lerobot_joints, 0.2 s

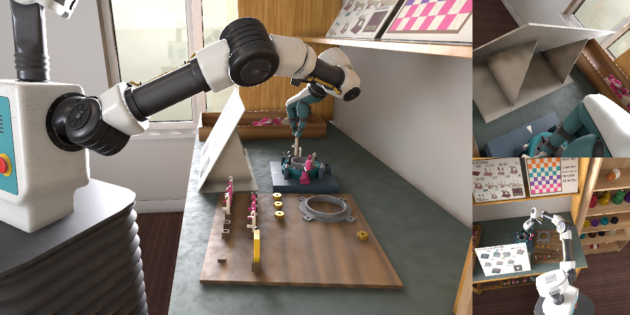R joints -29 127 65 -2 69 83, 523 -433 201, 1 2 -100, 48 88 2, 0, tips 15 36 125, 17 51 125, 6 45 63, -11 43 56, -22 41 51. Torso joints 237. Base. Camera -401 -764 477, 81 47 -34, 50 -87 -2
{"j1.pos": -29.1, "j2.pos": 126.7, "j3.pos": 65.4, "j4.pos": -2.4, "j5.pos": 69.4, "j6.pos": 83.2, "grip.pos": 0, "thumb_x.pos": 15.4, "thumb_y.pos": 36.3, "thumb_z.pos": 124.7, "index_x.pos": 16.9, "index_y.pos": 50.9, "index_z.pos": 125.4, "middle_x.pos": 6.1, "middle_y.pos": 44.8, "middle_z.pos": 62.7, "ring_x.pos": -10.5, "ring_y.pos": 43.3, "ring_z.pos": 55.6, "little_x.pos": -22.0, "little_y.pos": 41.4, "little_z.pos": 51.1, "t1.pos": 237.0, "forward.pos": 0.0, "left.pos": 0.0, "turn_left.pos": 0.0}

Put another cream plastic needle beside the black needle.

{"j1.pos": -34.1, "j2.pos": 132.4, "j3.pos": 64.2, "j4.pos": 5.7, "j5.pos": 64.4, "j6.pos": 85.5, "grip.pos": 0, "thumb_x.pos": 17.9, "thumb_y.pos": 51.0, "thumb_z.pos": 119.7, "index_x.pos": 17.7, "index_y.pos": 45.6, "index_z.pos": 123.2, "middle_x.pos": 6.0, "middle_y.pos": 45.0, "middle_z.pos": 63.4, "ring_x.pos": -10.3, "ring_y.pos": 42.8, "ring_z.pos": 55.7, "little_x.pos": -21.6, "little_y.pos": 41.3, "little_z.pos": 51.1, "t1.pos": 237.0, "forward.pos": 0.0, "left.pos": 0.0, "turn_left.pos": 0.0}
